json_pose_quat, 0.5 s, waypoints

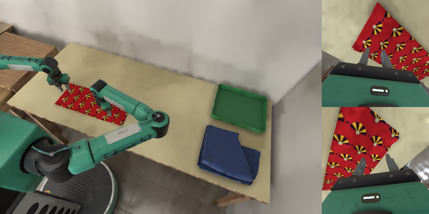R 469 -157 78, -1 -1 -100, -71 -70 1, 61. L 500 168 94, 0 0 -100, 48 -88 0, 36. Base. Camera 27 -628 1006, 52 16 -84, 34 -94 4
{"right": {"position": [0.469, -0.157, 0.078], "rotation": [0.004, 0.923, -0.385, -0.002], "gripper": 0.061}, "left": {"position": [0.500, 0.168, 0.094], "rotation": [0.002, 0.969, 0.246, -0.001], "gripper": 0.036}, "base": [0.000, 0.000, 0.000]}

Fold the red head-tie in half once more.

{"right": {"position": [0.457, -0.100, 0.079], "rotation": [0.001, 0.974, -0.224, -0.002], "gripper": 0.045}, "left": {"position": [0.543, 0.106, 0.093], "rotation": [0.004, 0.988, 0.156, 0.000]}}
